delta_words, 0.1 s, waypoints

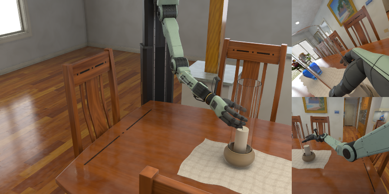R 459 652 1278, 91 32 -27, -29 0 -96, 100, tips 19 -6 148, 26 113 150, 4 113 150, -17 112 145. Camera 924, 0 40 92, 100 1 0

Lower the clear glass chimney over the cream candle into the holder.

R left 1 down 5 away 2 tipaway 0 close 14t502526502i500483501m501491500r501494500
